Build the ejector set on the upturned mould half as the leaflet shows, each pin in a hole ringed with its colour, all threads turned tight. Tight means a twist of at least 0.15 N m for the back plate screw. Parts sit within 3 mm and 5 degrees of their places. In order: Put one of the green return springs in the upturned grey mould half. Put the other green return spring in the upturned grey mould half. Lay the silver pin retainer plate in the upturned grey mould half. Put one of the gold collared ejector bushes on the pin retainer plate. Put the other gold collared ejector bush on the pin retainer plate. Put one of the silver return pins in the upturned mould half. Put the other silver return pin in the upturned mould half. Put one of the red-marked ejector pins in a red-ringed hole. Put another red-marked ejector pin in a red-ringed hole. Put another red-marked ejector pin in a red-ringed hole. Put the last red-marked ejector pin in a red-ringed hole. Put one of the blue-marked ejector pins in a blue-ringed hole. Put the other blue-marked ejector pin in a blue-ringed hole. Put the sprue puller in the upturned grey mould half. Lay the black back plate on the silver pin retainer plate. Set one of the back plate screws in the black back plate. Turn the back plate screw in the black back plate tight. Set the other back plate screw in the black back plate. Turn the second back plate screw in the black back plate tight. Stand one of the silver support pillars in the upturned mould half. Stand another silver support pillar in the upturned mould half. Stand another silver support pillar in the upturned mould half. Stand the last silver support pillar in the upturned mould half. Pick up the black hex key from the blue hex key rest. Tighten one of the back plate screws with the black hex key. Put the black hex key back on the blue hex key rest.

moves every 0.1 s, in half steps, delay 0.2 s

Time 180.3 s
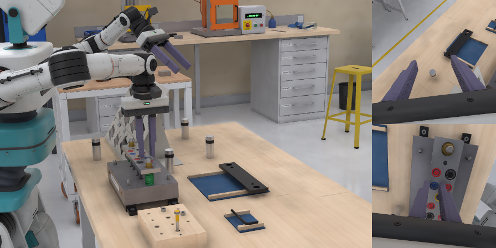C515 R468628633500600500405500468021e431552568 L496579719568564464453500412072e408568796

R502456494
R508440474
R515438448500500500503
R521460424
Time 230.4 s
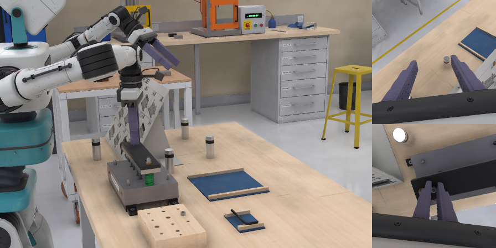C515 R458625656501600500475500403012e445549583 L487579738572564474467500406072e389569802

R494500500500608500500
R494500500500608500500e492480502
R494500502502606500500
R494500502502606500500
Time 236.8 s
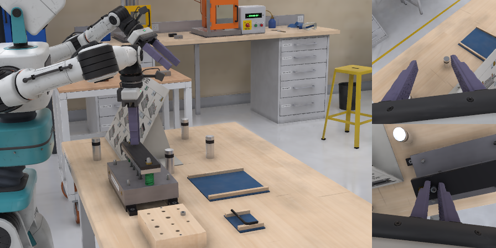C515 R458625657500600500497500400017e446551583 L487579739572564474467500406072e389569802

hold
R498500500500508500500
R498500498500546500500
R496500498500586500500e494482500
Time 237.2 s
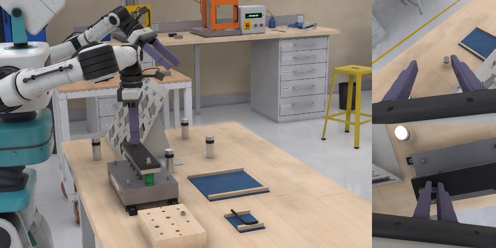C515 R458625657500600500498500400012e446551583 L487579738572564474467500406072e389569802

R496500498500604502500
R496500498500606502500
R494500498500606500500
R494500500500608500500e492478500
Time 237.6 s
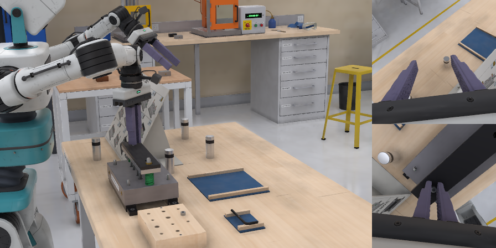C515 R457625656500600499438500421012e445548583 L487579738572564474467500406072e389569802

R494500500502608500500
R494500502502606500500
R494500502500606500500e492478506
R496500504500606500500
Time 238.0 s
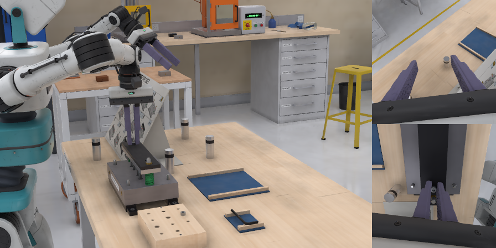C515 R456625655500600500400500492012e443544583 L487579738572564474467500406072e389568802

R496500504500606500500
R496500504502600500500e492478506
R498500504502562500500
hold
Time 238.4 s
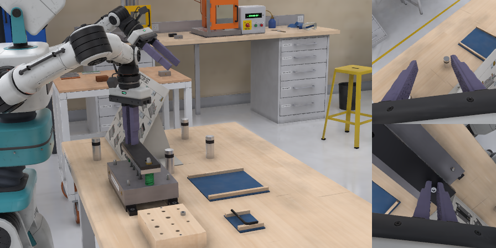C515 R455625656500600500426500567012e442540584 L487579738572564474467500406072e389569802

R502500502500502500500
hold
R502500502500500500510
R502500502500500500505
R502500500500492500500
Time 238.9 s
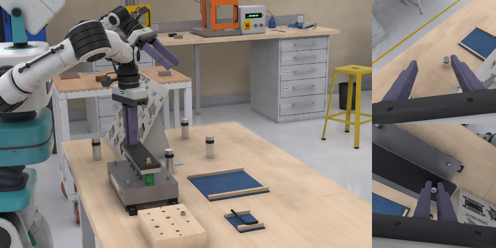C515 R455625656500600500439500579012e441538585 L487579738572564474467500406072e389568802

R502500500500454500500
R502500500500414500500
R504500498500396500500e506520492
R504500498500392500500
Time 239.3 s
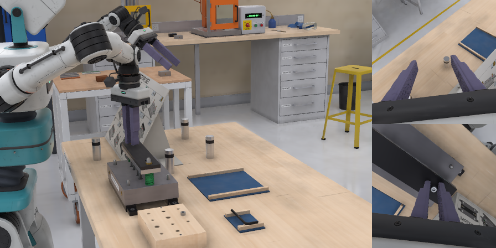C515 R455625656500600499422500562017e442539585 L487579738572564474467500406072e389568802

R506500500500392500500
R506500500500394500500e506518496
R504500500500394500500
R504500502500394500500
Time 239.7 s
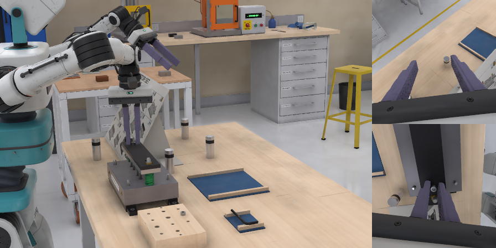C515 R456625656500600499401500485017e443544583 L487579739572564474467500406072e389569802

R504500504500394500500e506516500
R502500504500394500500
R500500504500392500500
R502500504500400500483e506512502
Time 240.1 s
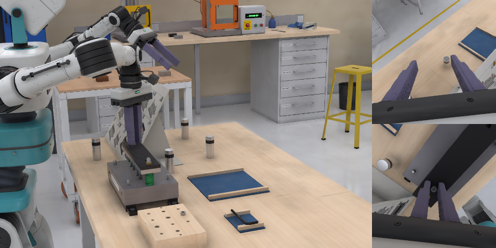C515 R457625656501600500443500418017e445548583 L487579738572564474467500406072e389569802

R502500502500440500500
R500500502500480500500
hold
hold
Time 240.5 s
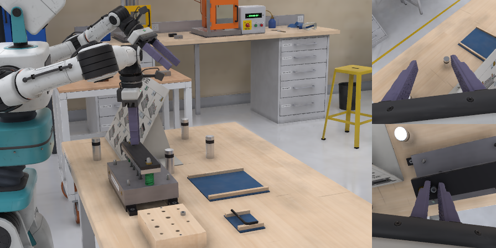C515 R458625657501600500498500400016e446550583 L487579738572564474467500406072e389568802

R498500500500500500500
R498500500500508500500
R498500498500546500500
R498500498500586500500
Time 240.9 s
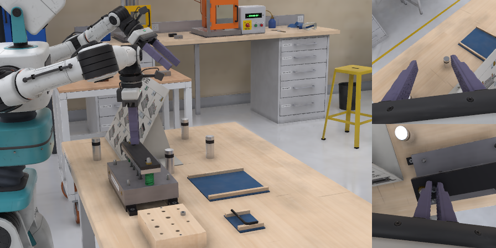C515 R457625657501600500497500400011e446550583 L487579739572564474467500406072e389568802

R496500496500604500500e494482502
R496500498500606500500
R496500498500606500500
R496500498502606500500e492482502
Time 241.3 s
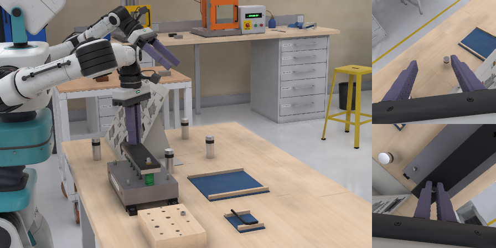C515 R457625656501600499430500428011e445547583 L487579739572564474467500406072e389568802

R494500500502606500500
R494500500500606500500
R494500502500606500500e494480506
R496500502500606500500
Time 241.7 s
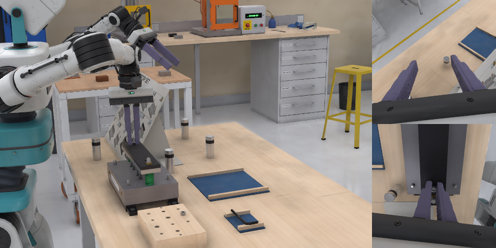C515 R456625655500600499400500492011e443544583 L487579738572564474467500406072e389569802

R496500504500606500500e492476508
R496500504500600500510
R498500502500562500506
hold
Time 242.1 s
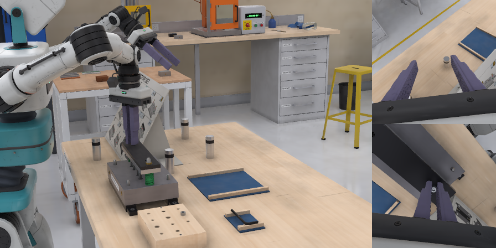C515 R455625656499600499432500573011e442539585 L487579738572564474467500406072e389569802

R500500500500502500500
R500500502502492500500
R502500500500454500500
R504500498500414500500e506514494
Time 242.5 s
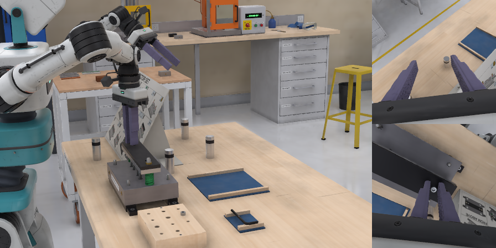C515 R455625656499600499438500578017e441538585 L487579738572564474467500406072e389569802

R506500498500398500500
R504500498500394500500
R504500498500394500500
R504500500500394500500e504516496
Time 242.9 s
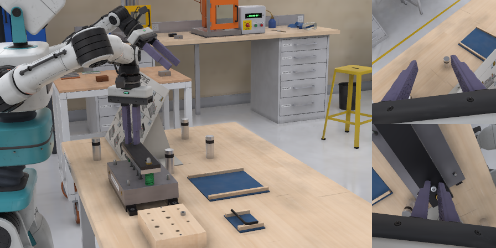C515 R456625656500600499403500526017e443541584 L487579739572564474467500406072e389568802

R506500502500392500500
R504500504500392500500
R502500504500394500500e506514498
R502500502500394500500
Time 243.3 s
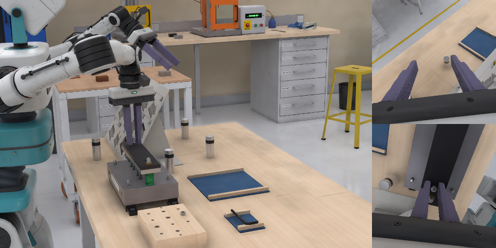C515 R457625656501600500415500447017e444546583 L487579739572564474467500406072e389569802

R502500504500394500500
R502500504500402500483e504512502
R502500502500438500500
R500500502
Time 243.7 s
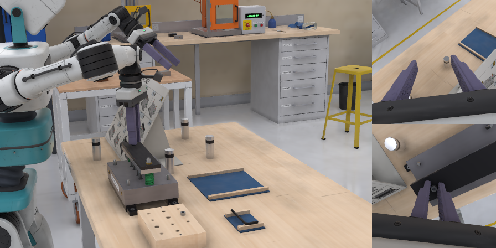C515 R457625657501600500489500401017e445550583 L487579739572564474467500406072e389569802

hold
hold
hold
R498500500500508500500
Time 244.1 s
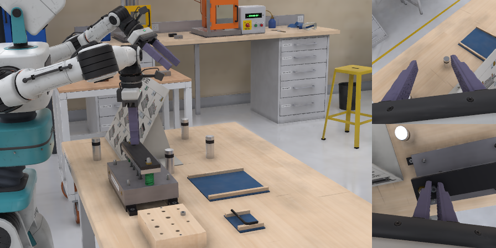C515 R457625657501600500498500400012e446550583 L487579738572564474467500406072e389569802

R498500498500546500500
R498500498500586500500
R496500496500602502500e494482502
R496500498500606502500
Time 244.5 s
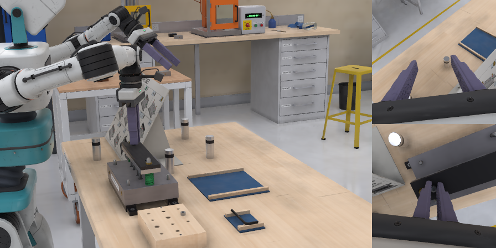C515 R457625656501600500464500407012e445549583 L487579738572564474467500406072e389569802

R496500498500606500500
R496500498500606500500
R496500500500606500500e494480504
R496500500500606500500
